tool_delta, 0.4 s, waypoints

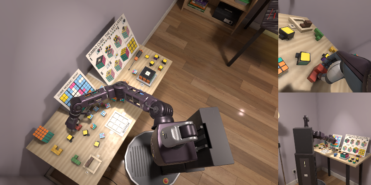R -302 1203 284, 0 100 0, -44 0 -90, 14, tips 13 26 104, 20 53 106, 6 52 106, -8 34 54, -18 33 49. Base. Camera 1239, 7 91 41, 100 -8 0

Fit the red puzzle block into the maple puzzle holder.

R500501486500501502486t502519494i499491497m499490496r500500497l501500497 B500500500
